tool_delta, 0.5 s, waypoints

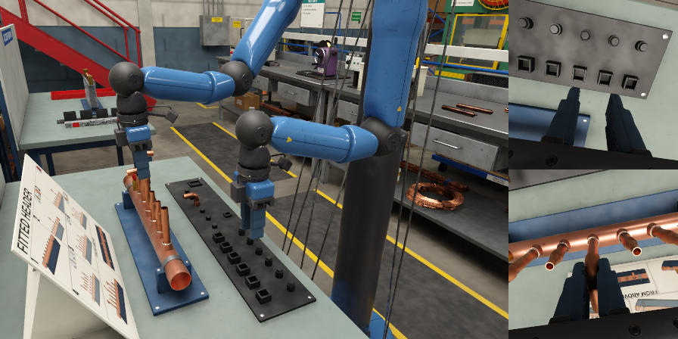R -265 356 827, 5 100 3, 46 0 -89, 15. L 5 426 692, 0 100 0, 47 0 -88, 32. Base. Camera 555, 1 38 92, 100 -2 0

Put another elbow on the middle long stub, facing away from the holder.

R500500500500500500499 L500500499500499500500 B500500500
